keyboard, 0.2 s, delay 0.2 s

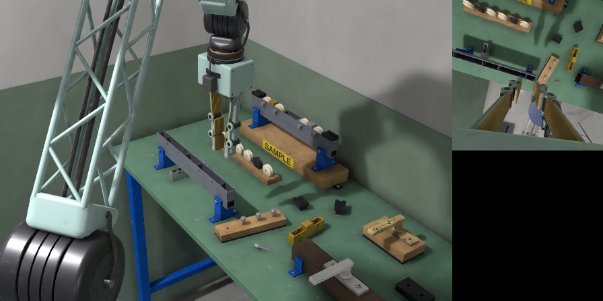R -6 760 1342, -2 100 0, 68 1 -73, 34. Base. Camera 991, 0 50 86, 100 0 0

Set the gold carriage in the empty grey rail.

> d38 f22 s15 e1
